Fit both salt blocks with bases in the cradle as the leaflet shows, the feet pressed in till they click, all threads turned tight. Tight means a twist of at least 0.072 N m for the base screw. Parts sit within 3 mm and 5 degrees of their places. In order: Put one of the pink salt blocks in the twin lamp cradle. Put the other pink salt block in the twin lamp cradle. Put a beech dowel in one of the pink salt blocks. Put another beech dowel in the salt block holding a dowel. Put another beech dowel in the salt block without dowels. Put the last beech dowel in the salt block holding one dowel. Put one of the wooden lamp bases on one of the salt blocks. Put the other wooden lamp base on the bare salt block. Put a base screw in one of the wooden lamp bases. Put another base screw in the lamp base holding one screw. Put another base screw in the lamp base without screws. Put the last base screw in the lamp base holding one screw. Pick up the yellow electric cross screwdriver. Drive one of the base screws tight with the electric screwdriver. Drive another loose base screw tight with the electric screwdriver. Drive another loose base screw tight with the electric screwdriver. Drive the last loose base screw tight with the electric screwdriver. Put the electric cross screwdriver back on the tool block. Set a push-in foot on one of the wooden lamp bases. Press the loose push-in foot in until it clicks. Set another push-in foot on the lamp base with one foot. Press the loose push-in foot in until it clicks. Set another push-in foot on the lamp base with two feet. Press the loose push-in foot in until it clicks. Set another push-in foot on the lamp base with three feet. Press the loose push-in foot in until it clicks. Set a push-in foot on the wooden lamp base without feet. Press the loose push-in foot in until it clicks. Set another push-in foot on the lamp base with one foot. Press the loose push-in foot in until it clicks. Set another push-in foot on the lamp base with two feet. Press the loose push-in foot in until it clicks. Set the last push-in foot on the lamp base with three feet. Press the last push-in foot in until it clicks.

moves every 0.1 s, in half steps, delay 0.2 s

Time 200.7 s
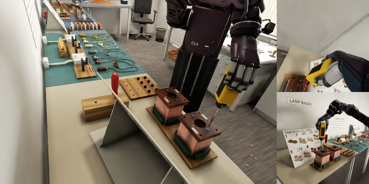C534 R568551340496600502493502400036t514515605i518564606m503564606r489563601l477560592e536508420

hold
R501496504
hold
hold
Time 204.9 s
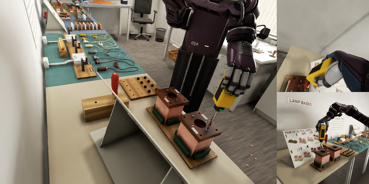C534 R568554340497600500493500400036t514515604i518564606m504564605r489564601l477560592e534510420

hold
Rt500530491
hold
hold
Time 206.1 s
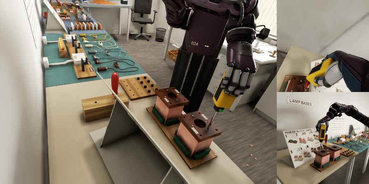C534 R568555340497600500493500400036t514515605i518564606m504564605r489564601l477560592e534510420

hold
hold
hold
hold
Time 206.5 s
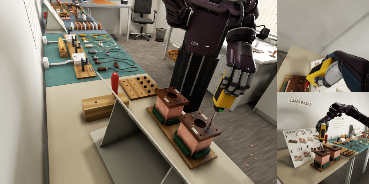C534 R568555340497600500493500400036t514515605i518564606m504564605r489564601l477560592e534510420

hold
hold
hold
hold
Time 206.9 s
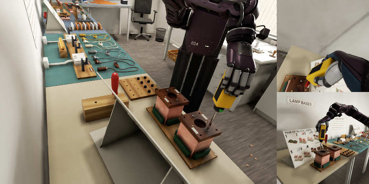C534 R568555340497600500493500400036t514515605i518564606m504564605r489564601l477560592e534510420

hold
hold
hold
Rt500530491r501496500
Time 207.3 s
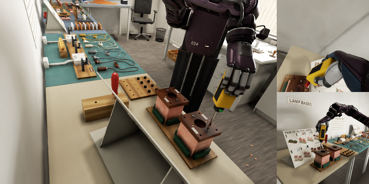C534 R568555340497600500493500400036t514515605i518564606m504564605r489564601l477560592e534510420

hold
hold
hold
hold
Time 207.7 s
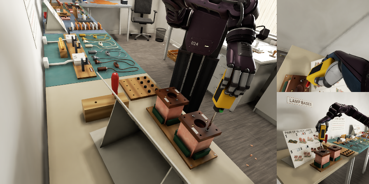C534 R568555340497600500493500400036t512515604i518564606m505564605r490565601l477560592e534510420

hold
hold
Rt504530491i499486497m499490498
hold
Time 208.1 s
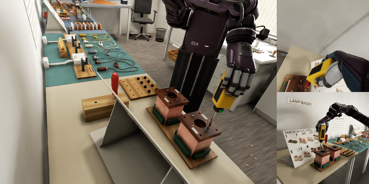C534 R568555340497600500493500400036t511515604i518563606m505564605r490565601l477560592e534510420

hold
hold
hold
Rt505530490m500490497
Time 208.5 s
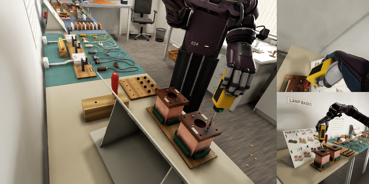C534 R568555340497600500493500400037t511515604i518563606m504564606r490565601l477560592e534510420

hold
hold
Rt506530491
hold
